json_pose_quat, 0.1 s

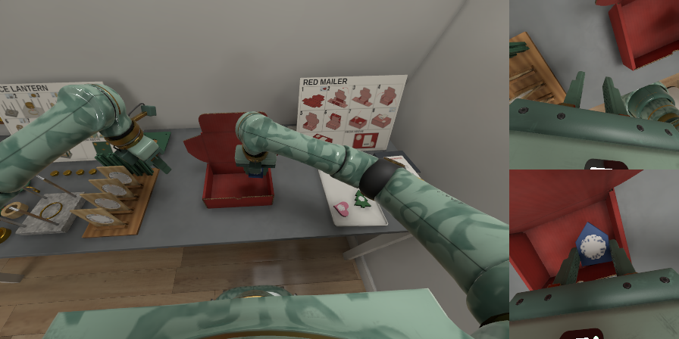R 489 -26 117, 20 -2 -98, -10 -99 0, 47. L 472 250 182, 8 -14 -99, -58 -81 6, 30. Base. Head -3 53. Camera 157 -4 571, 60 -3 -80, -5 -100 0
{"right": {"position": [0.489, -0.026, 0.117], "rotation": [0.005, 0.993, -0.051, 0.102], "gripper": 0.047}, "left": {"position": [0.472, 0.250, 0.182], "rotation": [0.052, 0.950, -0.301, 0.061], "gripper": 0.030}, "base": [0.000, 0.000, 0.000], "head": [-0.052, 0.930]}

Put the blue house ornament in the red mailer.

{"right": {"position": [0.491, 0.038, 0.113], "rotation": [0.000, 0.993, -0.047, 0.104], "gripper": 0.037}, "left": {"rotation": [0.053, 0.950, -0.301, 0.062]}}
